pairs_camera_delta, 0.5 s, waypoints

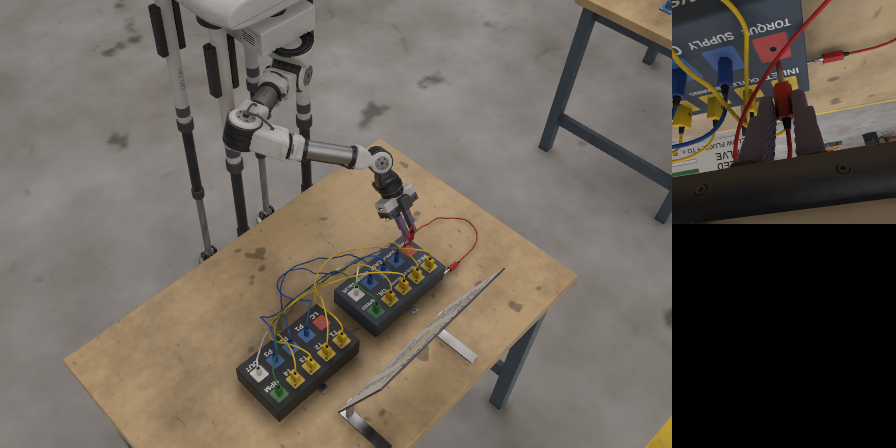R 201 19 1951, 40 84 37, 71 -54 45, 16. Base. Camera 1649, 1 -64 -77

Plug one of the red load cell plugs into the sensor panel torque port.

position x=-1 y=+11 z=+9 grip=-16 | base forward=+0 left=+0 turn_left=+0.0
